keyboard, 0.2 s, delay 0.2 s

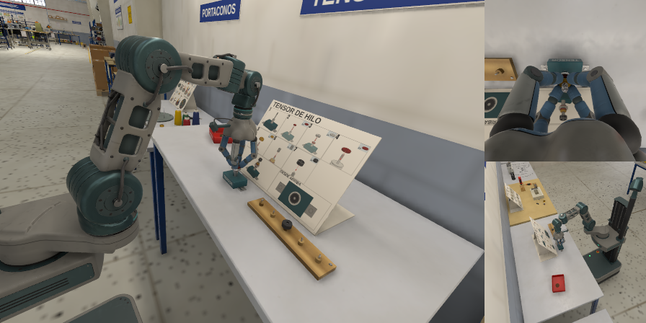R 22 338 674, 0 100 0, 23 0 97, 16, tips 0 -18 155, 17 0 155, 0 17 155, -17 0 155. Base. Camera 415, 5 44 90, 99 -12 0

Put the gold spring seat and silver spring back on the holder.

> z5 thumb 0 -8 2 index 11 0 4 middle 0 11 4 ring -11 0 4
